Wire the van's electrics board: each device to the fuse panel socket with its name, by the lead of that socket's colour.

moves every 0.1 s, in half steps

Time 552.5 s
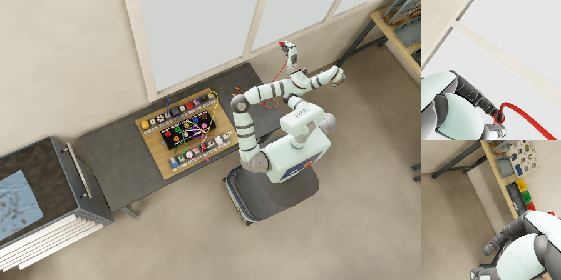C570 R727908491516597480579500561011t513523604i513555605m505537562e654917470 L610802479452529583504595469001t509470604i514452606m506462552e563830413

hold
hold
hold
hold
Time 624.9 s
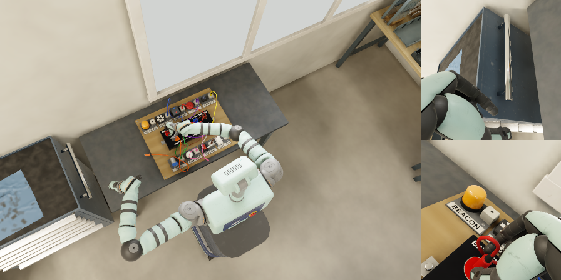C570 R471949421478596481437501577011t513523604i513556606m506537562e571907406 L413908323490597476593500463010t513477604i513444605m505464562e448853251

hold
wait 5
R504496498
R506496500
hold
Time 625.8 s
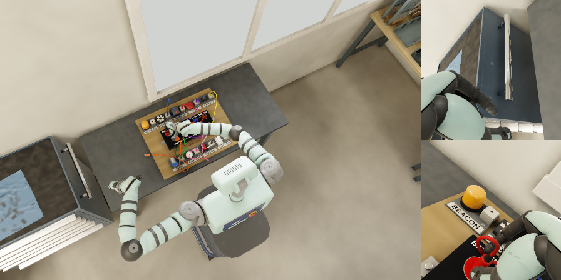C570 R471949421478596481437501577010t513524604i513556605m506537562e571907406 L413909323491597476593500463010t513477604i513444605m505464562e448853251

hold
hold
R504496498i500499500
R506496500
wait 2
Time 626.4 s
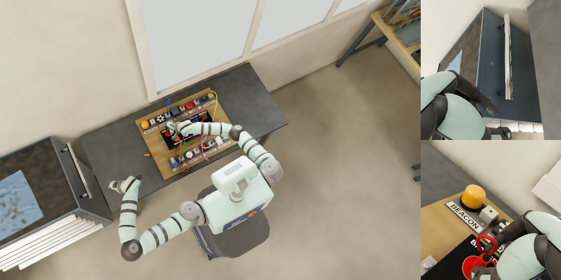C570 R472949421478596481437501577010t513523604i513556605m506537562e572907406 L413908323491597476593500463010t513477604i513444605m505464562e448853251

R503498500
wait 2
Ri500499500
Rt500502500i500497500
Rt500505500i500495500
hold
Rt500504500i501494500
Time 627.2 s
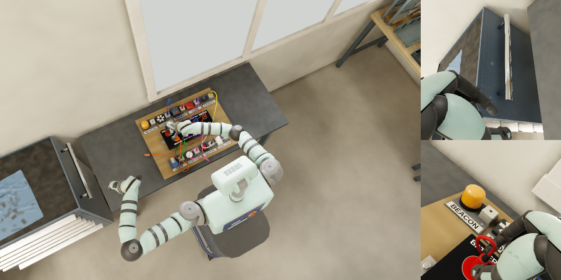C570 R472949421478596481437501577006t513527605i513553606m506537562e572907406 L413909323491597476593500463010t513477604i513444605m505464562e448853251

R504496498t500499500i501493500
hold
Rt500508498i501490497
Rt501517495i503483493m500500498
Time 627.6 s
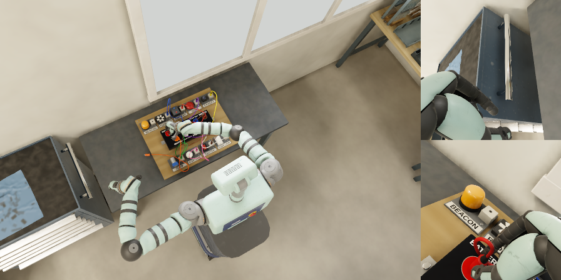C570 R472949421478596481437501577006t513526605i513552607m506537562e572907406 L413909323491597476593500463010t513477604i513444605m505464562e448853251

Rt502524491i504476489m500500497
Rt503525490i505474488
Rt502524490m500500497
Rm500500497
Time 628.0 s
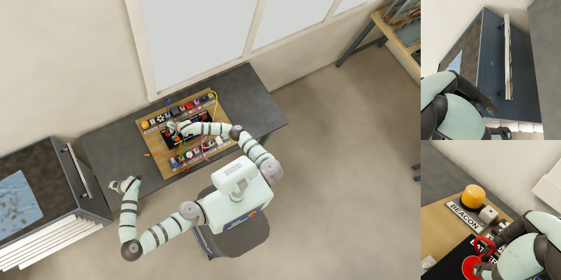C570 R472949421478596481437501577003t512528604i513551606m506537559e572907406 L413908323491597476593500463010t513477604i513444605m505464562e448853251

hold
Rm500500497
hold
Rm500500498
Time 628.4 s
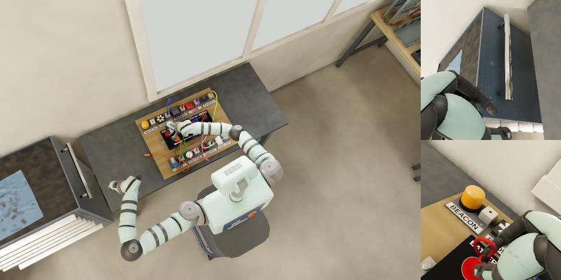C570 R472949421477596481437500577003t512528604i513550606m506537556e572907406 L413909323491597476593500463010t513477604i513444605m505464562e448853251

R504498498500498500500m500500498
hold
R506500497500500500500m500501498
hold
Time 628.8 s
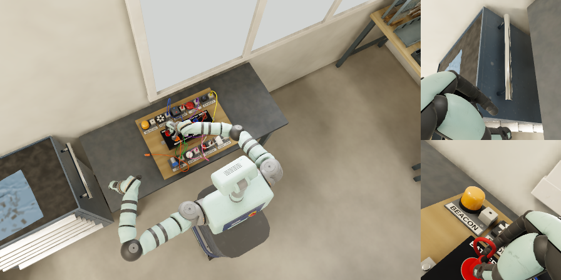C570 R472949421477596481436500577003t511528605i513550606m506537554e572907406 L413909323491597476593500463010t513477604i513444605m505464562e448853251

hold
hold
R506506497
R506510497
R507514495
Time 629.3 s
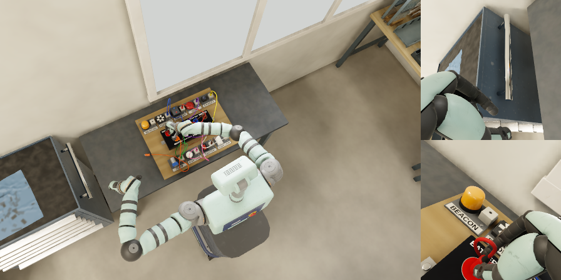C570 R472949421477595481436499577003t511528605i513550606m506538553e572907406 L413908323490597476593500463010t513477604i513444605m505464562e448853251

R506518497
R506520497
R506524497
R506526497
